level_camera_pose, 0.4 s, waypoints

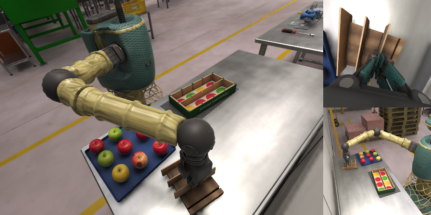R 35 540 230, 0 100 0, 47 0 -88, 2. Camera 599, -9 67 74, 99 14 0
R509635308500600500547500412002

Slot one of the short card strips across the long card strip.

R511619315500600500556500417000
